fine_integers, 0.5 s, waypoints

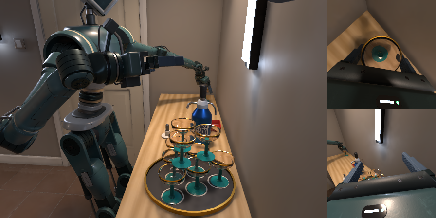R 418 -396 480, 68 73 -7, 71 -64 28, 110. L 513 708 85, 34 32 -89, 66 -75 -1, 92. Base. Camera 531 -945 588, -19 91 -37, 98 20 -1
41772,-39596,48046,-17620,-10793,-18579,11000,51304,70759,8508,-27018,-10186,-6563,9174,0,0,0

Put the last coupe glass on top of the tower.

41774,-39597,48047,-17619,-10791,-18581,11000,51420,70591,10608,-27079,-10072,-6578,8467,-5,-19,-1
